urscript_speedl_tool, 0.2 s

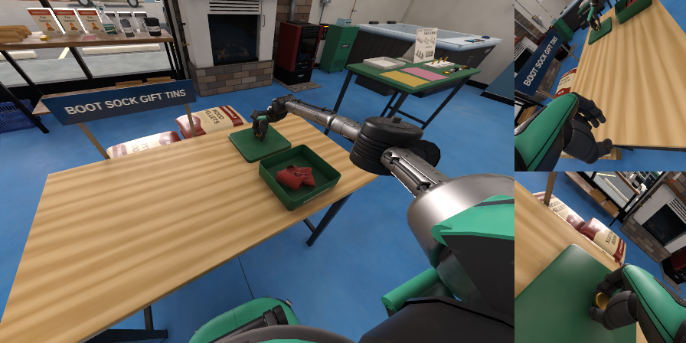R 32 453 636, -1 100 1, -52 -1 85, 15, tips 15 30 125, 21 62 125, 4 58 127, -13 53 122, -28 57 109. L -547 356 120, 0 100 1, -56 1 -83, 28, tips 15 -25 124, 21 -68 125, 4 -68 125, -13 -69 122, -27 -71 109. Base. Camera 487, 4 73 68, 100 -5 0

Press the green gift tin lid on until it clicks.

speedl(in_tool([0.000, 0.000, 0.000, 0.00, 0.00, 0.00]), a=5) # right
rq_move(255) # right
set_thumb([0.015, 0.123, -0.058]) # right
set_index([-0.005, -0.066, -0.025]) # right
set_middle([0.004, -0.034, -0.017]) # right
set_ring([0.000, 0.000, 0.000]) # right
set_little([0.000, 0.000, 0.000]) # right
speedl(in_tool([0.000, 0.000, 0.000, 0.00, 0.00, 0.00]), a=5) # left
rq_move(180) # left
set_thumb([0.000, 0.000, 0.000]) # left
set_index([0.000, 0.000, 0.000]) # left
set_middle([0.000, 0.000, 0.000]) # left
set_ring([0.000, 0.000, 0.000]) # left
set_little([0.000, 0.000, 0.000]) # left
set_base([0.000, 0.000, 0.00])
